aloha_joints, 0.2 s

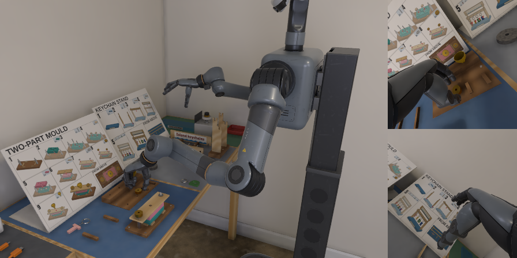R joints 20 44 -37 126 1 -57 52, 589 -100 273, 49 13 -86, 83 22 50, 96, tips 17 -13 122, 29 106 123, 6 107 125, -18 107 121. L joints -5 38 -18 110 12 -59 36, 518 316 35, 0 0 -100, -99 -11 0, 36, tips 17 -20 123, 26 -73 125, 6 -73 124, -13 -40 67. Torso joints 723. Camera -160 1156 682, 43 -83 -36, -89 -46 1
[-0.092, 0.659, -0.317, 1.913, 0.218, -1.034, 0.635, 0.38, 0.017, -0.020, 0.123, 0.026, -0.073, 0.125, 0.006, -0.073, 0.124, -0.013, -0.040, 0.067, 0.347, 0.775, -0.648, 2.196, 0.014, -0.997, 0.904, 1.00, 0.017, -0.013, 0.122, 0.029, 0.106, 0.123, 0.006, 0.107, 0.125, -0.018, 0.107, 0.121, 0.723]

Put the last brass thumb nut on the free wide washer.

[-0.095, 0.661, -0.315, 1.915, 0.219, -1.032, 0.634, 0.38, 0.017, -0.020, 0.123, 0.026, -0.074, 0.125, 0.006, -0.073, 0.124, -0.013, -0.040, 0.066, 0.347, 0.775, -0.648, 2.197, 0.013, -0.998, 0.905, 1.00, 0.017, -0.013, 0.122, 0.029, 0.106, 0.124, 0.006, 0.107, 0.125, -0.018, 0.107, 0.121, 0.723]
